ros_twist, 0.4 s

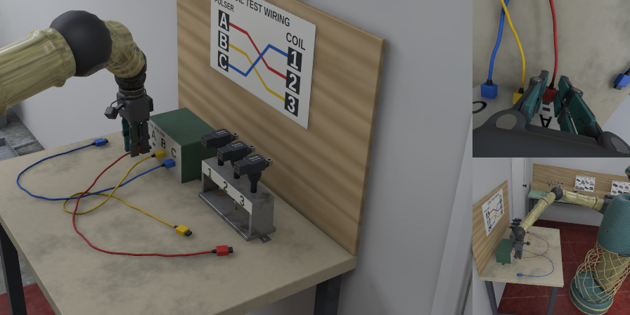R 945 -94 57, 4 -1 -100, 37 93 1, 21. Camera -254 -1247 961, 71 50 -49, 58 -81 2

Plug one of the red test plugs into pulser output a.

twist: {linear: {x: 0.035, y: -0.005, z: 0.002}, angular: {x: 0.00, y: 0.00, z: 0.00}}
gripper: {position: 0.000}
